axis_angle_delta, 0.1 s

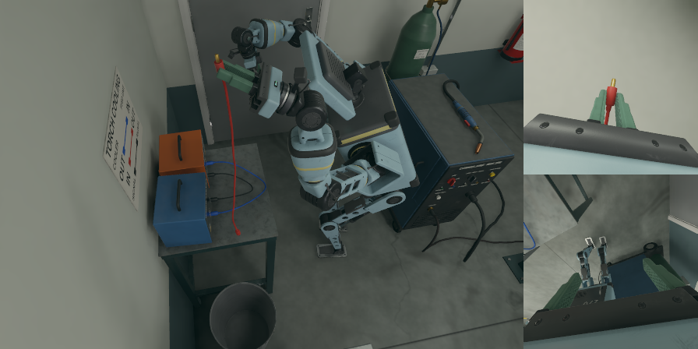R 498 -250 1131, -31 1 -95, 0 -100 -1, 110. L 534 433 1652, 89 -5 46, -7 -100 2, 17. Base. Camera 439 992 2049, 2 -60 -80, -100 -3 -1

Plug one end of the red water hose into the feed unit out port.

right position: 0.0 0.0 0.0
left position: 0.0 0.0 0.0; gripper: 0.0
base: 1.0 -0.7 0.0
